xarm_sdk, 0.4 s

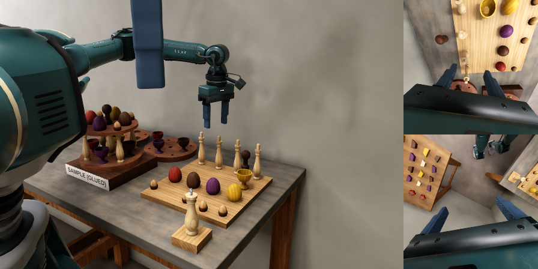R 298 -291 456, 0 0 -100, 0 100 0, 110. L 479 379 187, -1 1 -100, -85 -53 1, 62. Base. Camera 303 -603 492, 12 94 -33, 99 -13 -1
right.set_servo_cartesian([297.6, -291.2, 455.7, 180.0, 0.0, 179.9])
right.set_gripper_position(850)
left.set_servo_cartesian([478.6, 379.0, 187.2, 179.7, 1.0, -57.9])
left.set_gripper_position(479)
base.move(0.0, 0.0, 0.0)

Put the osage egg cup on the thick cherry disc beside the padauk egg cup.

right.set_servo_cartesian([297.5, -291.2, 455.9, 180.0, 0.0, 179.9])
left.set_servo_cartesian([523.4, 287.6, 166.7, 180.0, 0.3, -52.0])
